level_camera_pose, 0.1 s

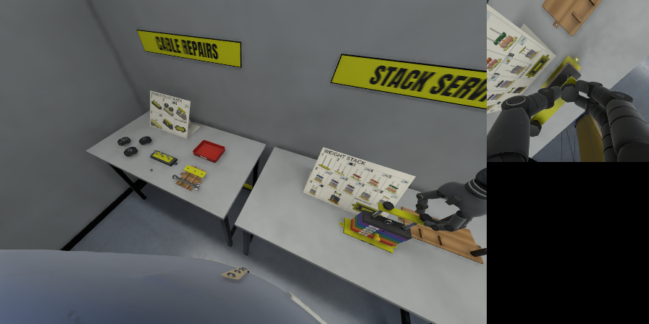R 687 598 250, 0 100 0, 22 0 -98, 22, tips 0 -22 176, 15 22 177, -15 23 177. Base. Camera 887, -1 75 66, 100 1 0
R672649312500600500522500402022t500500500i500500500m500500500 B500500500

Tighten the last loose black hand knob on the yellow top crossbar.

R672649313500600500481500402007t500518493i500485495m500485495
